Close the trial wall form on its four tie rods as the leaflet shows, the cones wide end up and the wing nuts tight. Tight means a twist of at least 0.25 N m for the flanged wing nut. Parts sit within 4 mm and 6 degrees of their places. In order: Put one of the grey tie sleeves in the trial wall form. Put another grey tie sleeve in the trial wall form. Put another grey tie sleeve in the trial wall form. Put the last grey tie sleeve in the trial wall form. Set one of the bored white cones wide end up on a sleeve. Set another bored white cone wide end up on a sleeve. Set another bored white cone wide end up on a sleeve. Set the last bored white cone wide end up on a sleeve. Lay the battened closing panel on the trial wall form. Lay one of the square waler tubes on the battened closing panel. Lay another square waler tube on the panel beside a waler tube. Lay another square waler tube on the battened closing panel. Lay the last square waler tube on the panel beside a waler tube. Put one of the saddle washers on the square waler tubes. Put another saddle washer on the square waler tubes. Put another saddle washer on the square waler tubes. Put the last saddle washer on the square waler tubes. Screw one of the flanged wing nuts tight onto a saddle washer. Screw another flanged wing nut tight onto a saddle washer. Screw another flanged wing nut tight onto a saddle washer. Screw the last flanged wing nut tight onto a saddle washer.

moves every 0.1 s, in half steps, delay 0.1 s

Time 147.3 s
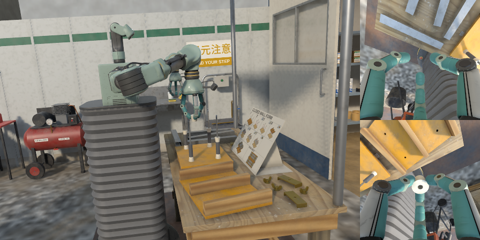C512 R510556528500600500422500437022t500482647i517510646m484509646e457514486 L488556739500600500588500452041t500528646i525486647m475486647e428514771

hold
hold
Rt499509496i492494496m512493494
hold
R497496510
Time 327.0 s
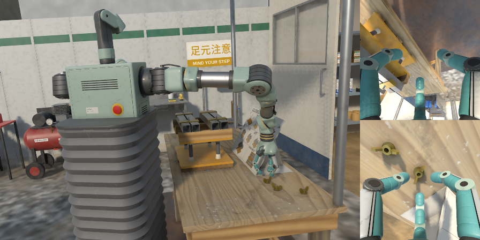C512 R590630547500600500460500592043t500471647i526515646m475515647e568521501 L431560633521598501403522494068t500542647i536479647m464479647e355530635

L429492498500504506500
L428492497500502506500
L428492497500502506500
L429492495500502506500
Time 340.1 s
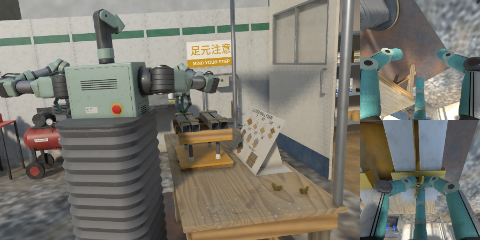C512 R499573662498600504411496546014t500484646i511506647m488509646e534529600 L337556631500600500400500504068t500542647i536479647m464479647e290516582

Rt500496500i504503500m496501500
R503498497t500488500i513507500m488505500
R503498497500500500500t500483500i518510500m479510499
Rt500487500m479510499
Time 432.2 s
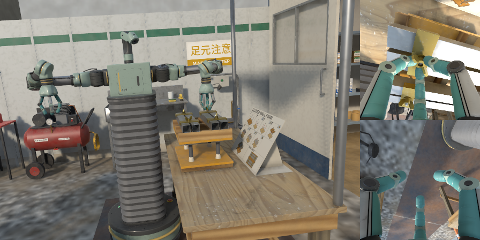C512 R317556625500600500600500495056t500464646i531518646m469518646e274516677 L536572667500600502578501438012t500516647i512493647m489494647e559514732

L500504503499592498500
L501500504499630498500t501489495i489511492m508505495
L502500503500648500500t501488494i488512491m510505494
L502500503500656500500t501487494i487513491m511506494e502502503
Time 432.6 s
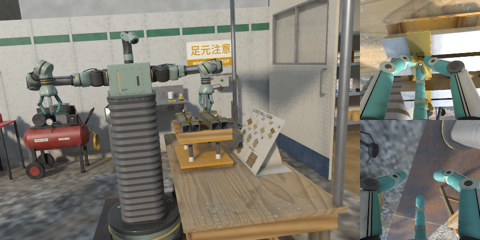C512 R317556625500600500600500495056t500464646i531518646m469518646e274516677 L536573667502600501543500410012t500515647i512493647m489494646e559514733

L502500503500658500500t501487494
L504500502500658500500t501488494
L503500500500650500500t501491496i490509494m509505495
L501500502500610500500t500497499i497503498m503502499
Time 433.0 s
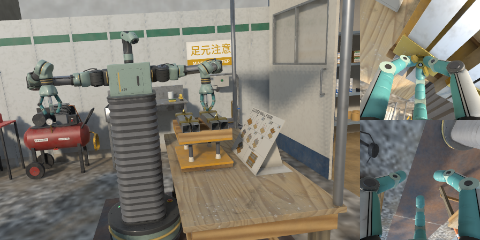C512 R317556625500600500600500495056t500464646i531518646m469518646e274516677 L536573667502600500462501408012t500515647i512493647m489494647e559513734

L501500502500566500500t500501500i501500500m499500500
Lt500502500i502500500m498499500
Lt500504500i504500500m497498500
Lt500504500i505500500m496497500
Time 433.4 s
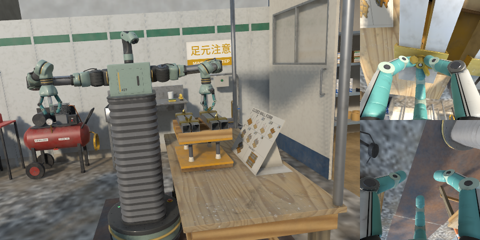C512 R317556625500600500600500495056t500464646i531518646m469518646e274516677 L537573667502600500430501429015t500517647i512490647m487494647e559513734

Lt500511500i514495500m488492500
Lt500518500i523490499m483489500
Lt500514500i523490499
Li512494500m492495500
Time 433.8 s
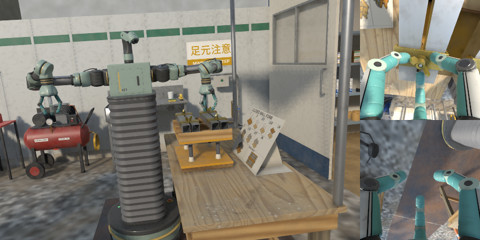C512 R317556625500600500600500495056t500464646i531518646m469518646e274516677 L537573667502600500430501429047t500532647i528484646m474485647e559513734

Li501499500
Li496502501
hold
hold
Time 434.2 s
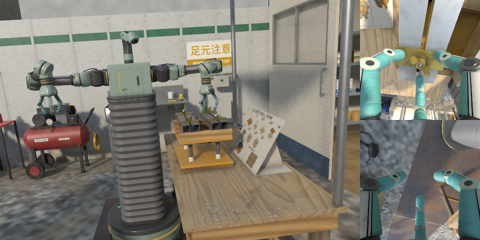C512 R317556625500600500600500495056t500464646i531518646m469518646e274516677 L537573667502600500430501429057t500536647i533481647m469482647e558513734

L501496504
L501494507
L502494512
L503492513
L503492513500500503500
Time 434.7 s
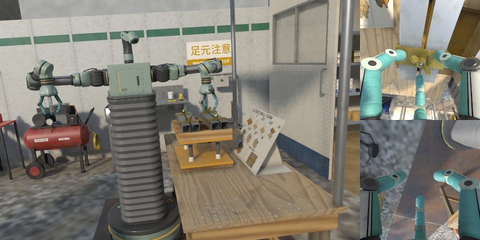C512 R317556625500600500600500495056t500464646i531518646m469518646e274516677 L537573668502600500430501429056t500536647i532482647m469482647e558512735

L503492513
L503492513
L504492515
L504492517501500502500
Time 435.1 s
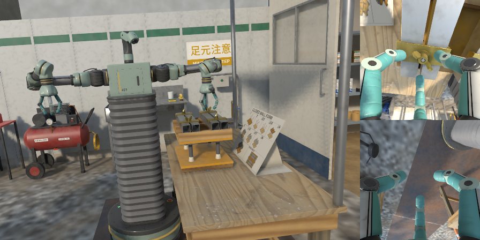C512 R317556625500600500600500495056t500464646i531518646m469518646e274516677 L537572670501600500430500429056t500536647i532482647m469482647e558511737

L504494530
L508496545
L524498550
L541498542e486484547
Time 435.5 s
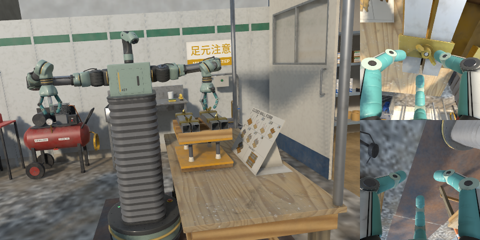C512 R317556625500600500600500495056t500464646i531518646m469518646e274516677 L538571673500600500430500429056t500536647i532482647m469482647e557509741

L552498517
L555498492t500495499
L544498465
L529500444t500494499
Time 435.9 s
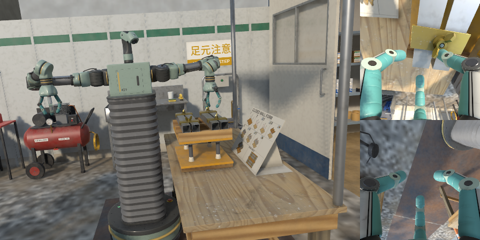C512 R317556625500600500600500495056t500464646i531518646m469518646e274516677 L543571678499600501429500429059t500540647i532482647m469482647e555507747

L497502441t500496499
L470502452
L448500480
L441498509t500505501
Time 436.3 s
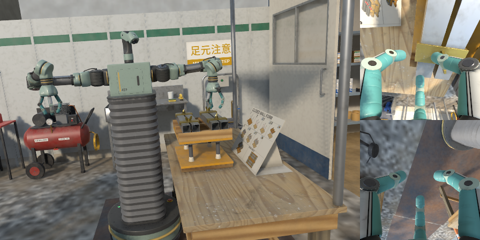C512 R318556625500600500600500495056t500464646i531518646m469518646e274516676 L546572670500600500430500429052t500530645i532482647m469482647e558510739

L451498539t500506502
L471498556t500507502
L502498560
L527498550t500502500
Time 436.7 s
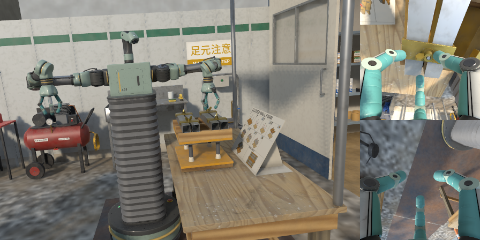C512 R317556625500600500600500495056t500464646i531518646m469518646e274516677 L539572672500600500430500429057t500537647i532482647m469482647e557509740

L548498525t500499499e491492527
L556500499t500496499
L547500473t500493499
L536500449t500493499
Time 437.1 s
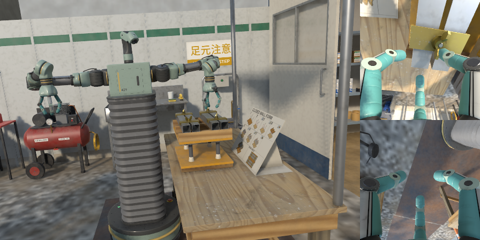C512 R317556625500600500600500495056t500464646i531518646m469518646e274516677 L543572678499600501429500429060t500542647i532482647m469482647e555507747

L510500438t500495499
L482502445
L456502471
L442500500t500505502
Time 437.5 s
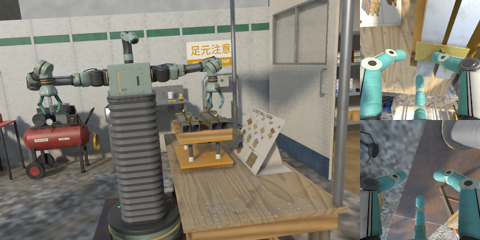C512 R317556625500600500600500495056t500464646i531518646m469518646e274516676 L546572670500600500429500429053t500531645i532482647m469482647e557510740

L448498531t500506502
L463496553t500506502
L493496559t500505501
L521498555t500502500
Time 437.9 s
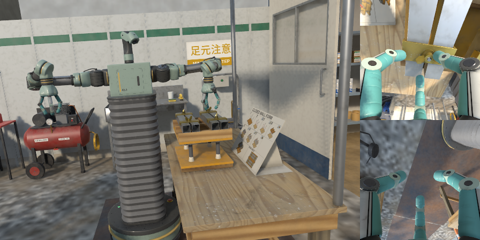C512 R317556625500600500600500495056t500464646i531518646m469518646e274516677 L539572671500600500430500429056t500536647i532482647m469482647e557510740

L545500534
L556500509t500497499
L549500479t500494499
L538500454t500493499
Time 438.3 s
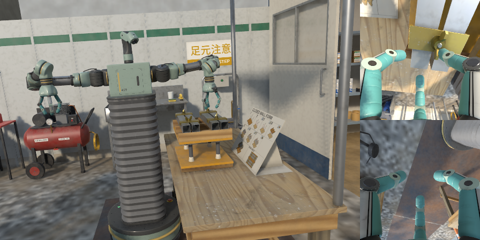C512 R317556625500600500600500495056t500464646i531518646m469518646e274516677 L543572678499600500430500429060t500542647i532482647m469482647e555506747

L517500438t500494499
L488502443
L463502463
L447500491t500504501
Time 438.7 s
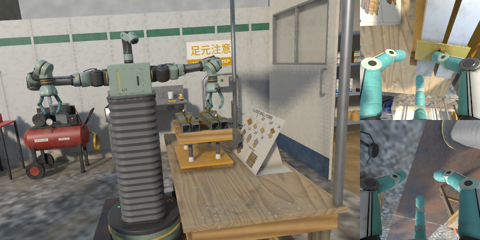C512 R317556625500600500600500495056t500464646i531518646m469518646e274516676 L546572671500600500429500429053t500531645i532482647m469482647e557509740

L445498524t500506502
L456496548e493492533
L486496560t500506501
L513498558
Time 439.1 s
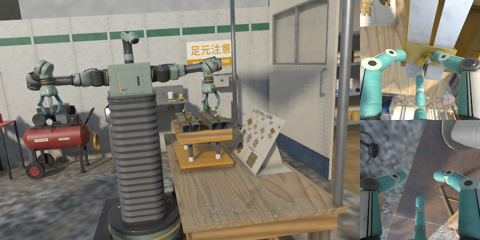C512 R318556625500600501600500495056t500464646i531518646m469518646e274516677 L539572671500600500430500429056t500535647i532482647m469482647e557509739

L540500540
L554500516t500497500
L553500486t500495500
L545500464t500493499
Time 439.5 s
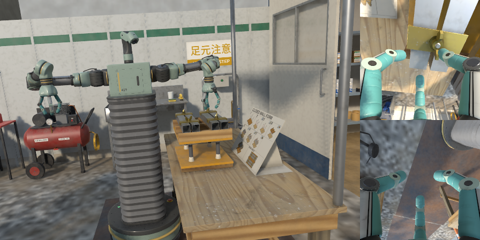C512 R317556625500600500600500495056t500464646i531518646m469518646e274516677 L542572677500600500430500429060t500542647i532482647m469482647e555507746

L532500447t500493499
L510502446
L489502457
L472500471t500503500
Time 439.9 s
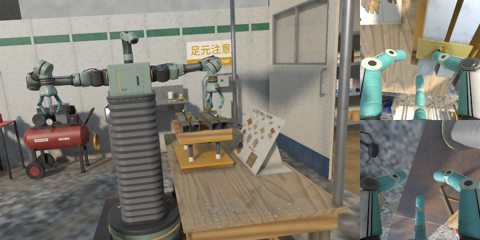C512 R317556625500600500600500495056t500464646i531518646m469518646e274516676 L547572672500600500429500429053t500532646i532482647m469482647e557509741

L459498487
L456496499t500505501
L465498505t500506501
Lt500506501
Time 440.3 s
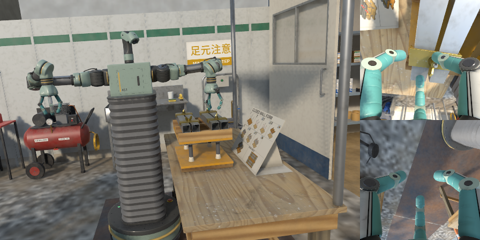C512 R318556625500600500600500495056t500464646i531518646m469518646e274516677 L543572668500600500430500429053t500532646i532482647m469482647e558511737

Lt500505501
Lt500505501
Lt500505501
Lt500505501
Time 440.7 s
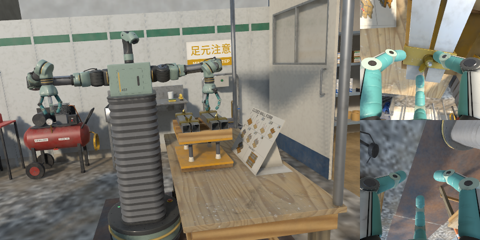C512 R318556625500600500600500495056t500464646i531518646m469518646e274516677 L541573668500600500430500428056t500535646i532482647m469482647e558511737

hold
L488498507
L483498511
L480498516
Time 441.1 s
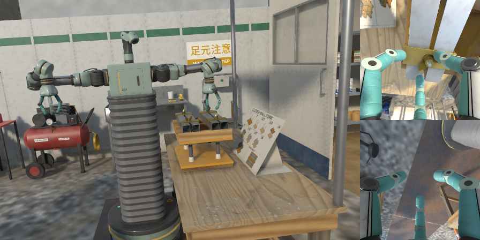C512 R317556625500600500600500495056t500464646i531518646m469518646e274516677 L541573668500600500430500428056t500536646i532482647m469482647e558511737

L481498521
hold
L486498514t500504501
hold
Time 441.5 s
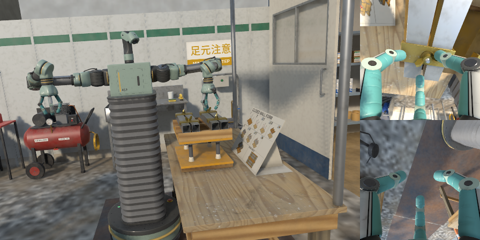C512 R318556625500600500600500495056t500464646i531518646m469518646e274516677 L539573670501600499431500428057t500537647i532482647m469482647e558510738

hold
L487498518
L484498525
L484498525
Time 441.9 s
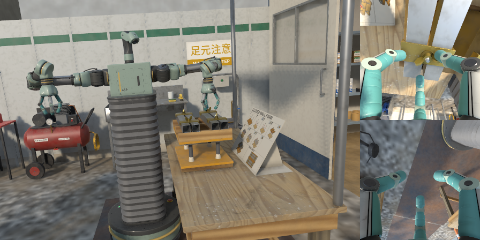C512 R318556625500600500600500495056t500464646i531518646m469518646e274516677 L539572670501600499431500428057t500538647i532482647m469482647e558510738

Lt500501500
hold
Lt500498500
hold
Lt500497500
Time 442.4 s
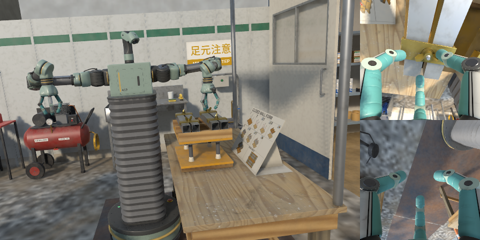C512 R318556625500600501600500495056t500464646i531518646m469518646e274516677 L539572671501600499431500427059t500540647i532482647m469482647e557509740

L485498517t500496499
L486500521t500496499
L488500527t500495499
L488498527
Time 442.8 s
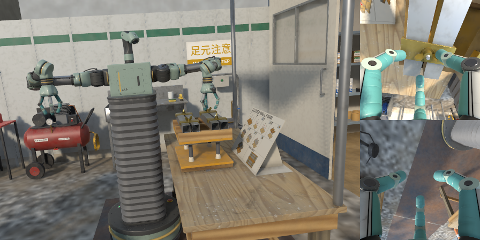C512 R318556625500600501600500495056t500464646i531518646m469518646e274516677 L539572671501600499432500427058t500539647i532482647m469482647e557509741

L487498526t500494499
Lt500492498
Lt500490498
Lt500489498
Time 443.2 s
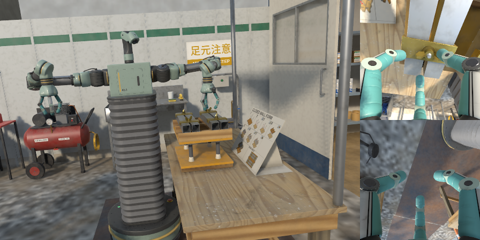C512 R318556624500600501600500495056t500464646i531518646m469518646e274516678 L539572672501600498432499427060t500541648i532482647m469482647e557508742

Lt500488498
L487500518t500487497
L489500512t500487497
L491498502t500486497
L497496492t500486497
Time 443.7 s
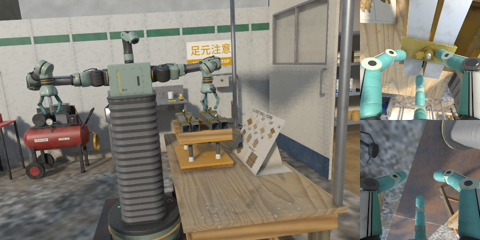C512 R318556624500600501600500495056t500464646i531518646m469518646e274516678 L539572672501600498432499427058t500539647i532482647m469482647e557508742

L500488484t500487497
L502466486t500488497
L500436490500500500500t500490497
L486408488500480500500t500494498
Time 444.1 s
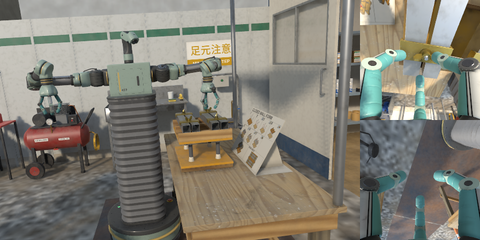C512 R317556625500600500600500495056t500464646i531518646m469518646e274516677 L539570670500600500430500428052t500529645i532482647m469482647e558510738

L469388484500458500500t500504501
L453384479500436500500t500509502
L444390478500426500500t500509502
L449410481500436500500
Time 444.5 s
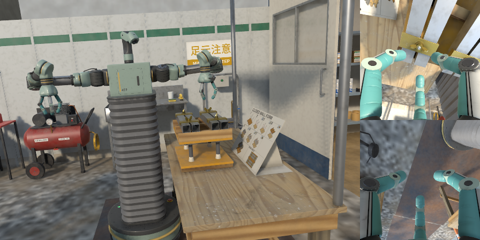C512 R317556625500600500600500495056t500464646i531518646m469518646e274516677 L534554667501600500448500415054t500532646i532482647m469482647e559512732

L460434488501454502500
L475460494501474502500
hold
hold
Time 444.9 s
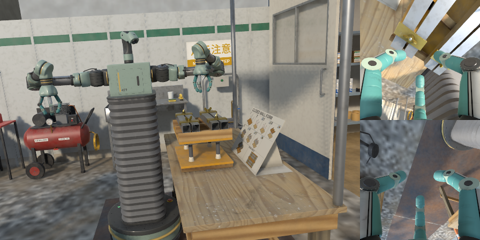C512 R317556625500600500600500495056t500464646i531518646m469518646e274516677 L529544664500600500470500405056t500535646i532482647m469482647e560516720

hold
hold
hold
hold
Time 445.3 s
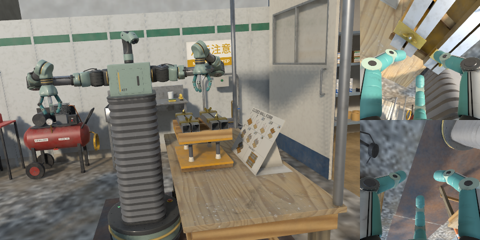C512 R317556625500600500600500495056t500464646i531518646m469518646e274516677 L528543664500600500471500404056t500535646i532482647m469482647e560516718

hold
hold
hold
hold
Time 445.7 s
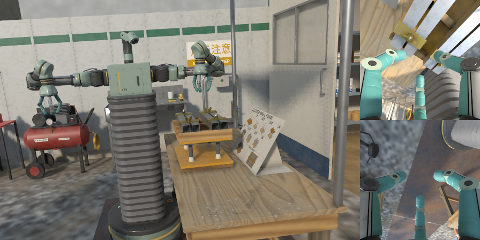C512 R317556625500600500600500495056t500464646i531518646m469518646e274516677 L528543664500600500471500404056t500535646i532482647m469482647e560516718

done
